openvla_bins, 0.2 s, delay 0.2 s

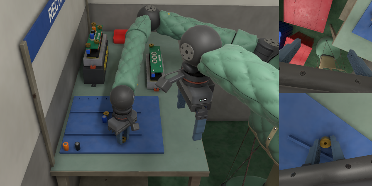R -65 180 1165, -2 79 61, -68 44 -59, 24. L 125 66 753, -2 79 61, -21 -60 77, 110. Base. Camera 876, 2 -79 -61

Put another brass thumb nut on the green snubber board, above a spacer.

128 122 123 129 127 127 1 128 128 128 128 128 128 255 128 128 128
